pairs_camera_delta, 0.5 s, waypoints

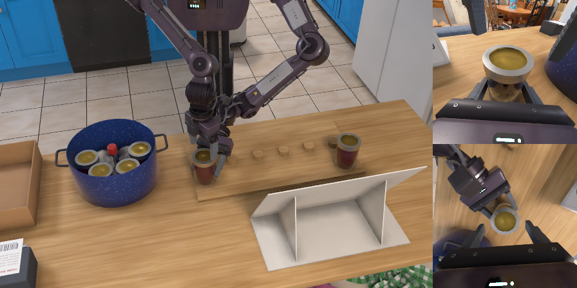R -40 12 1463, 3 75 66, 64 49 -59, 90. L -35 84 1531, -33 89 -33, -92 -23 30, 70. Base. Camera 1115, -3 -75 -66

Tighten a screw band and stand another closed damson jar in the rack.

R: position x=+1 y=+26 z=+23 rotation rx=-0.3 ry=+0.2 rz=-0.3 grip=-22 | L: position x=+0 y=-1 z=+0 rotation rx=-0.2 ry=+0.0 rz=+0.1 grip=-15 | base forward=+0 left=+0 turn_left=+0.0
